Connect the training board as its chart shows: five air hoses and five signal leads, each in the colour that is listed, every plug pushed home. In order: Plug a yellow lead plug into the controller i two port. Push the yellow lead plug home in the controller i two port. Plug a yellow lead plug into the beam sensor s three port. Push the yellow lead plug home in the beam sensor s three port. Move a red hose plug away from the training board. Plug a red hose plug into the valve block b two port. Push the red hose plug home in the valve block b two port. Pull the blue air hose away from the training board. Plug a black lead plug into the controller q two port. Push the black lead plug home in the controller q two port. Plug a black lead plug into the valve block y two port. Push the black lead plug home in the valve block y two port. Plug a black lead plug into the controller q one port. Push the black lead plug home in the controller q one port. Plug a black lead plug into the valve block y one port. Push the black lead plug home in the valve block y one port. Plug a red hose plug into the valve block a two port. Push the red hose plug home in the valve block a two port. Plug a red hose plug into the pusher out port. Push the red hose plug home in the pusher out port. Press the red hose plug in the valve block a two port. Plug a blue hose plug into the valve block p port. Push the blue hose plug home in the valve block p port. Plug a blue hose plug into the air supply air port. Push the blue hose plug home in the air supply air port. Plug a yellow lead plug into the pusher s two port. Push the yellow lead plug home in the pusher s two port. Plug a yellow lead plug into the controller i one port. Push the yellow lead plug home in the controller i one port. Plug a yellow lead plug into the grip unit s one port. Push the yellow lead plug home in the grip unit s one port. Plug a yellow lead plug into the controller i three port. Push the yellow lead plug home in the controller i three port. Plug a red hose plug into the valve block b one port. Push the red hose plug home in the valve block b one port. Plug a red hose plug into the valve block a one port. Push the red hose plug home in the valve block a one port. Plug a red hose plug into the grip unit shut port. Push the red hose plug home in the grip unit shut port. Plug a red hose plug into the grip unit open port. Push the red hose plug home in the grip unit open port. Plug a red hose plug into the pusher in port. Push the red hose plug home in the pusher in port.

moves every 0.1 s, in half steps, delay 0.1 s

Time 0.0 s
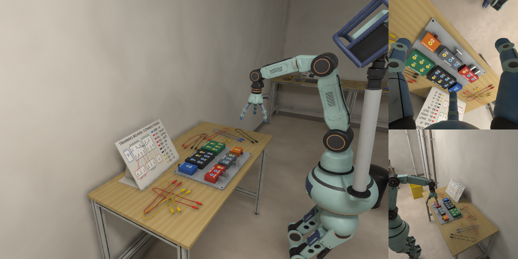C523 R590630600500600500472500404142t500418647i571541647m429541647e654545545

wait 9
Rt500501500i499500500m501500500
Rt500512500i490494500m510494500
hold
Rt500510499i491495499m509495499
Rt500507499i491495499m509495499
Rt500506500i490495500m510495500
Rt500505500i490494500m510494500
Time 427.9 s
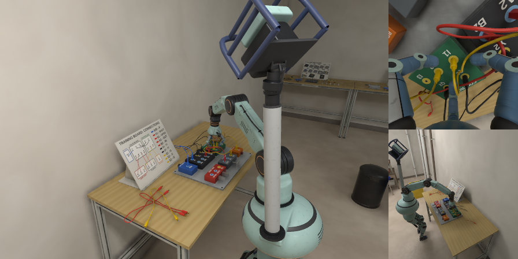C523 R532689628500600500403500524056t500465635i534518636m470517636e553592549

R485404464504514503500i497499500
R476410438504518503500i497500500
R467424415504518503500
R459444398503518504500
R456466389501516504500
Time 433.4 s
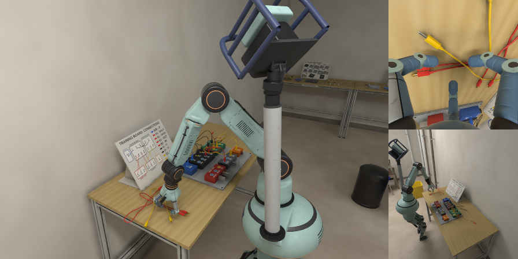C523 R467701480487597521447475581054t500465635i530518636m470517636e517564473

R502500500496502499500t500501499i498498497m502499497
R502500502490504497500t500512497i489494497m511494497
R500502502487504494500i489494497
R498502502484504496500i491495499m509495499
R500502500482506496500
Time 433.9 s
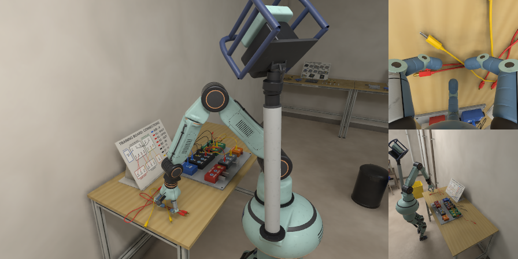C523 R467701480490599514449483584033t500476633i521513633m479513633e517564476

R502500500483506494500t500503500i496498500m504498500
R500502502481506491500t500504499i498499499m502499499
R500502502479506491500t500508497i493496495m507496495
R502504502475508491500t500500499i497498499m503498499
R502502502471510488500t500503498i493495496m507495496
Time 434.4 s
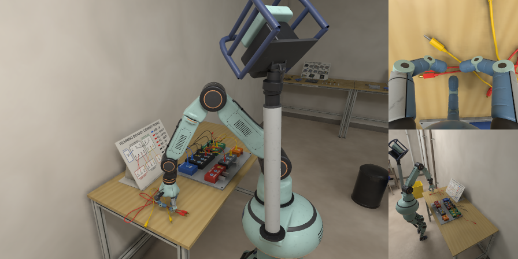C523 R468702480496600499453499588021t500481631i516510631m484510631e517566480

R500502502468510486500t500499501i500500501m500500501
R500504502464510485500t500499502i503502503m497502503
R500506502462510483500i505503503
R500504500466508483500
R500504500474508486500
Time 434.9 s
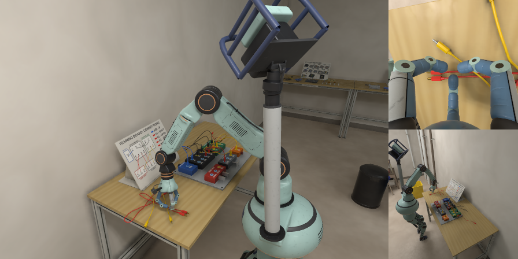C523 R468702480509593465464535586021t500481632i516509632m485509633e512574491

R500502500479506489500m499500500
R502504500480506487500
R502506502478506487500
R500504502483504490500
hold
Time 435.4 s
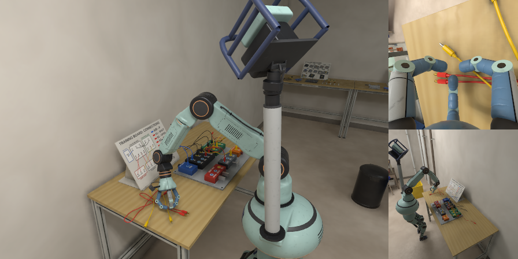C523 R469703479517583447474556579022t500480633i517510632m484509633e508582498

hold
hold
hold
R502506486
R504512470
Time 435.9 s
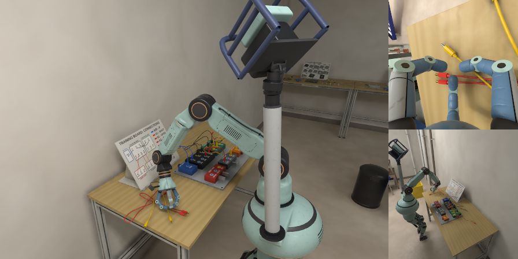C523 R469703479518582446475557578022t500480633i517510632m484509633e507582498

R507520463498502500500
R507526465
R505520476498500500500
R502514486
R501516492
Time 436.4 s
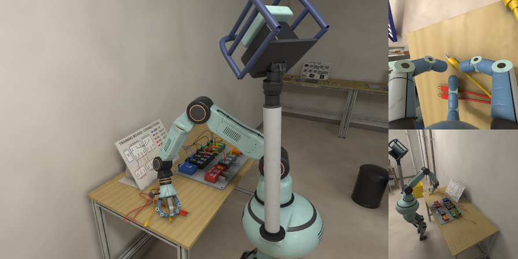C523 R470708471518581444476558578022t500480633i517510632m484509633e505584495

R503520492
hold
R503508496i500501501
hold
Rm499502501
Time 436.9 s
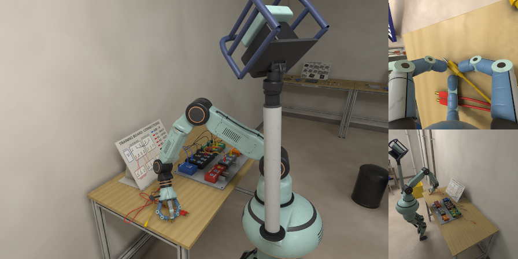C523 R470710470517582445475558578021t500480633i516508632m484508632e504586494

Rt500505500i496499501m504500501
R503506496m504499501
R503504496t500505500
Rt500502500m502500500
R500506498t500502499i497499498m503500498
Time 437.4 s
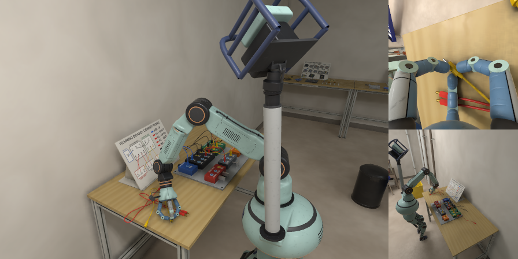C523 R470711470517582445475558578013t500485633i513507632m487506633e504586494

Rt500502498i495498497m505498497
Rm505499497
Ri496499498
R502506498t500502499
Ri495499497m506499497
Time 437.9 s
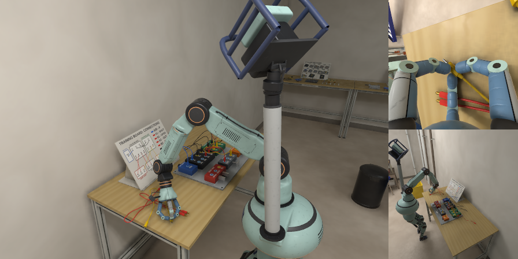C523 R470711470517581444476558578011t500487631i513505632m487505632e504586494

R502504498i494499497
R500496498t500502500i493498496m507498496
R500486498
R500470500
R502458500m508498496
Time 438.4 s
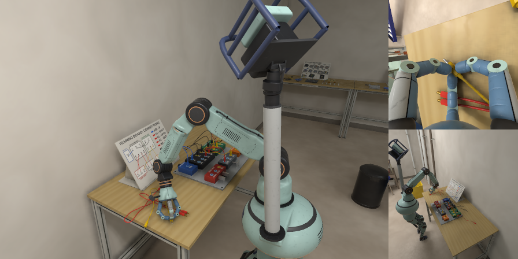C523 R470710469518581444476558577010t500488631i513505632m487505632e504585494

R502452500
R500450500
R498460500i492499495
R500474500
R500486500m508499495
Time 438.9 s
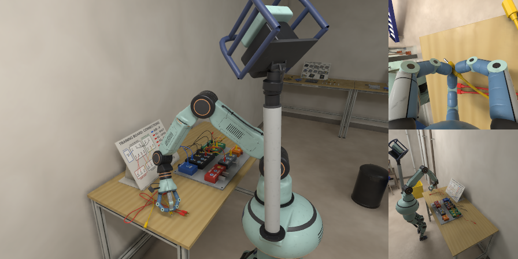C523 R470697469517581444476558578009t500489630i513505632m488505632e510576492

hold
hold
Rt500500501
R502496500500498502500t500501500i490499494m509498494
R503478504498492512500t500504498i487497491m513496490
